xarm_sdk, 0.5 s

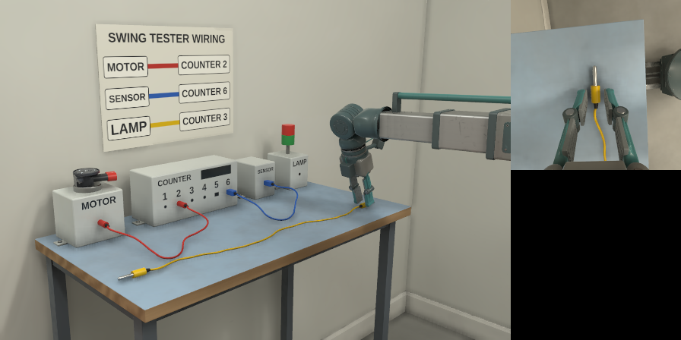R 718 -27 27, -1 -34 -94, -100 4 0, 25. Base. Camera -83 1112 426, 71 -66 -23, -68 -73 0
arm.set_servo_cartesian([717.8, -27.4, 27.3, -179.9, -19.9, -92.4])
arm.set_gripper_position(219)
base.move(0.0, 0.0, 0.0)

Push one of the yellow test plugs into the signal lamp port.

arm.set_servo_cartesian([717.9, -27.8, 20.1, -179.9, -19.9, -92.4])
arm.set_gripper_position(0)
